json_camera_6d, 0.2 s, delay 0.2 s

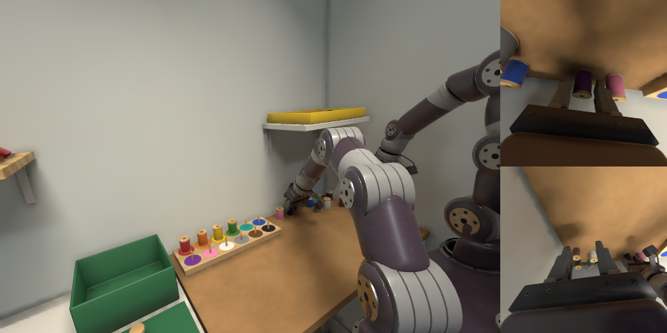R 434 77 828, -13 84 52, -82 20 -53, 44. L 165 173 955, -22 70 68, -87 17 -46, 42. Base. Camera 1246, -7 -97 -25
{"right": {"position": [0.434, 0.077, 0.828], "rotation": [0.555, 0.498, -0.667, -0.822, 0.204, -0.532], "gripper": 0.044}, "left": {"position": [0.165, 0.173, 0.955], "rotation": [0.440, 0.695, -0.569, -0.870, 0.173, -0.462], "gripper": 0.042}, "base": [0.000, 0.000, 0.000]}

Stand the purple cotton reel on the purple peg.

{"right": {"position": [0.434, 0.077, 0.828], "rotation": [0.555, 0.498, -0.667, -0.822, 0.204, -0.532], "gripper": 0.044}, "left": {"position": [0.164, 0.173, 0.955], "rotation": [0.439, 0.694, -0.571, -0.870, 0.171, -0.462], "gripper": 0.036}, "base": [0.000, 0.000, 0.000]}
